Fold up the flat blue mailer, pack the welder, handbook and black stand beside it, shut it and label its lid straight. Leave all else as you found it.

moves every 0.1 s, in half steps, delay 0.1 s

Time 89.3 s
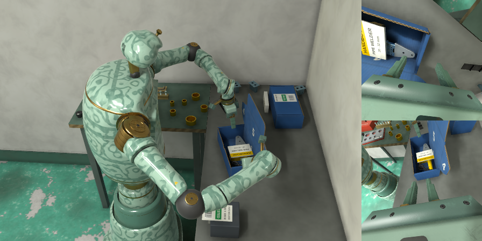C537 R555741512490567574599500513023e497711437 L545768612514599502480501598075e496699672

L481504612502494501500
L486508612500494500500
L493514613500494500500
L500518611
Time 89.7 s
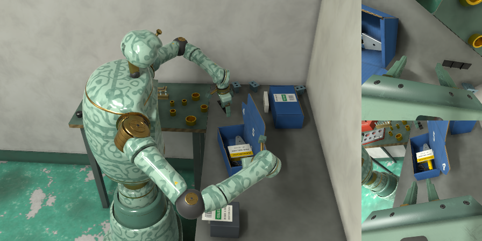C537 R555741512490567574599500513023e497711437 L542769639514599503475501597075e481698683

L502520609502494501500
L502518612502494501500
L503518610500494500500
L504518603
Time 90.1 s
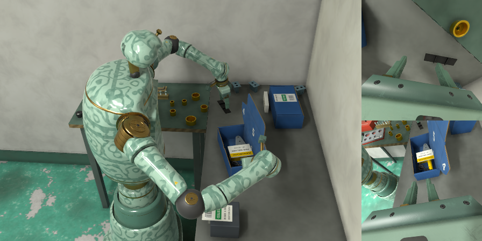C537 R555741512490567574599500513023e497711437 L543773659513599504472500596075e472698687

L502516584501496498500
L501508554
L499502526
hold
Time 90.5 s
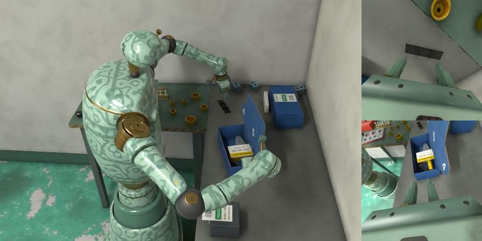C537 R555741512490567574599500513023e497711437 L544776674514599504470500595075e469698688

hold
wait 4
L498500499
hold
hold
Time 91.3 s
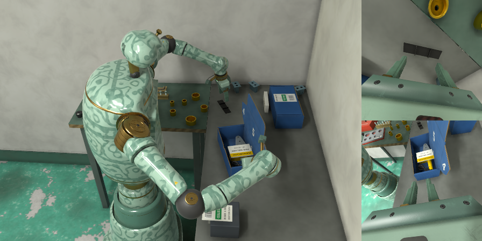C537 R555741512490567574599500513023e497711437 L544776674514599504470500595075e469698688

hold
L502538501500498500500
L503576503
L502586501502498501500
L502566501
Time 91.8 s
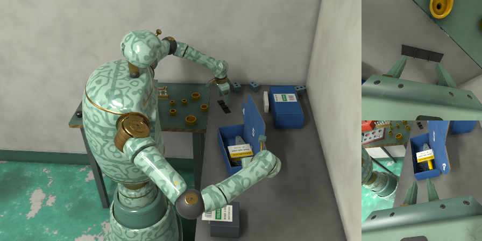C537 R555741512490567574599500513023e497711437 L544788674513599504469500595075e473703685

L498536499
L497512500
L497506500500500500500
hold
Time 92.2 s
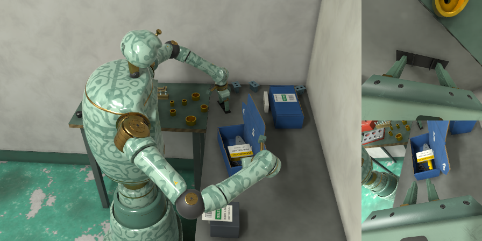C537 R555741512490567574599500513023e497711437 L544792674514599504468501595075e474705685

L499506502502500501470
hold
hold
hold
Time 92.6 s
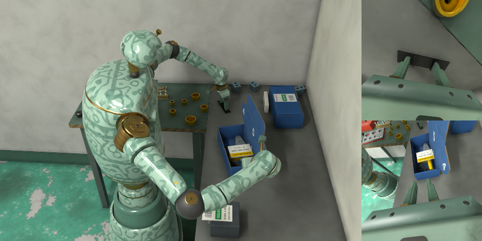C537 R555741512490567574599500513023e497711437 L545792674514599504468501595050e474705685

L496500502
L496476502e496482505
L498446499
L500422482
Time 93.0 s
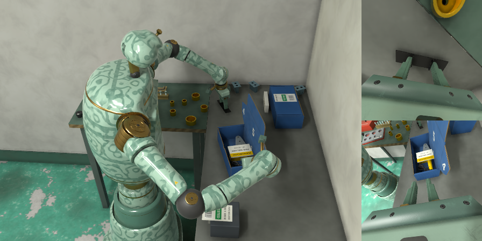C537 R555741512490567574599500513023e497711437 L544785674513599505468500595050e473702686

L497422461500502500500
L497438432500504500500
L496456410499504502500
L496466394499506502500
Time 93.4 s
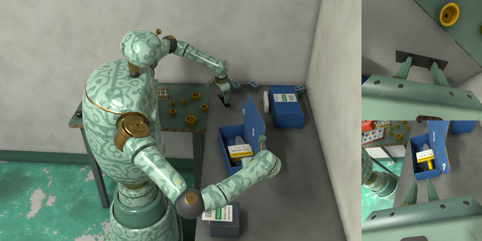C537 R555741512490567574599500513023e497711437 L543774659513599504471500596050e473698686

L494470390498506499500
L494472390498506499500
L495472388500506500500
L500476389500506500500e563494467
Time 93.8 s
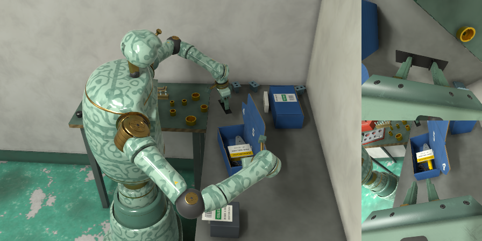C537 R555741512490567574599500513023e497711437 L542768636514599504475500597050e480698683

L505482386500506500500
L514490388500506500500
L518494386500506500500
L522498388498506499500
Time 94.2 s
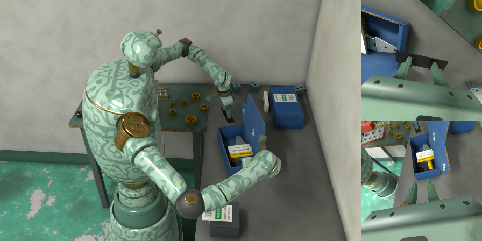C537 R555741512490567574599500513023e497711437 L544766612513599504479499598050e496698672

L522498388498506499500
L522498388498506499500
L521498389498506499500
L521498389498506499500
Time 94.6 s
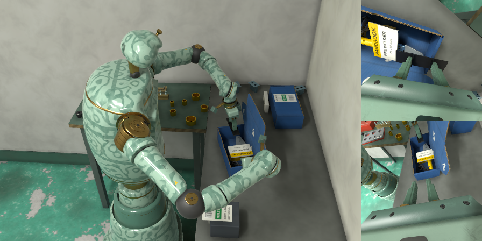C537 R555741512490567574599500513023e497711437 L548766592514599503482500598050e510700655

L522498390500506500500
L519498403500506500500
L515498421498506499500
L508496454
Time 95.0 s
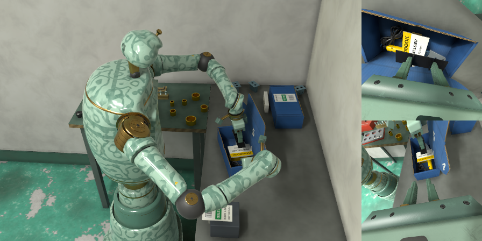C537 R555741512490567574599500513023e497711437 L552766570513599502487500599050e518700637

hold
L502498501
hold
hold
